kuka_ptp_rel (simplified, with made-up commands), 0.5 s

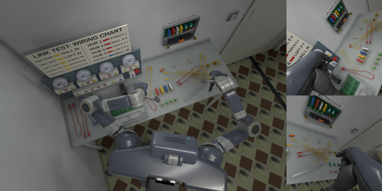R joints 46 91 -55 92 67 -97 37, 540 -233 422, 0 0 -100, 100 0 0, 72, tips 15 -12 123, 16 105 124, 6 44 74, -10 40 66, -21 39 60. L joints 53 103 -45 118 88 -109 64, 384 171 449, 0 0 -100, -100 0 0, 72, tips 15 12 123, 16 -106 124, 6 -43 74, -10 -40 66, -21 -39 60. Torso joints 691. Base. Camera -10 81 1474, 35 8 -93, 16 -99 -3

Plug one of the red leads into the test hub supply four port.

R: PTP_REL {A1 0.51, A2 -0.07, A3 0.32, A4 0.59, A5 0.22, A6 -0.18, A7 0.04}
R: GRIP(71.5)
L: PTP_REL {A1 -0.17, A2 0.42, A3 0.38, A4 0.32, A5 0.45, A6 -0.30, A7 0.67}
SET_base({forward 0.6, left 0.7, turn_left 0.04})
